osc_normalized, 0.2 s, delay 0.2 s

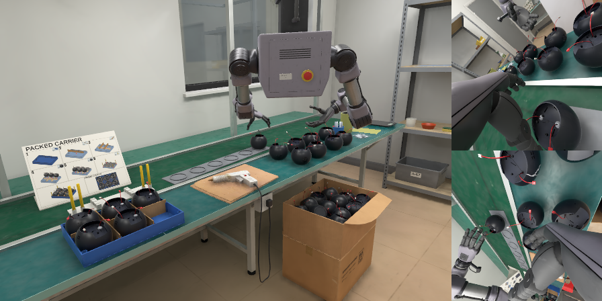R 477 -184 247, -6 98 18, 0 18 -98, 88, tips 15 -5 124, 25 98 125, 5 98 126, -15 98 122, -38 95 107. L 616 123 147, 18 -9 -98, -6 99 -11, 96, tips 15 24 117, 27 -118 117, 5 -119 118, -17 -119 114, -42 -111 97. Base. Camera -1363 199 605, 95 7 -29, 6 -100 -4

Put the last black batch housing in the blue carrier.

[0.000, 0.000, 0.000, 0.000, 0.000, 0.000, -0.84, 0.000, 0.000, 0.000, 0.000, 0.000, 0.000, 0.000, 0.000, 0.000, 0.000, 0.000, 0.000, 0.000, 0.000, 0.000, 0.003, 0.006, -0.211, 0.000, 0.000, 0.000, -1.00, 0.000, 0.000, 0.000, 0.000, 0.000, 0.000, 0.000, 0.000, 0.000, 0.000, 0.000, 0.000, 0.000, 0.000, 0.000, 0.000, 0.000, 0.000]
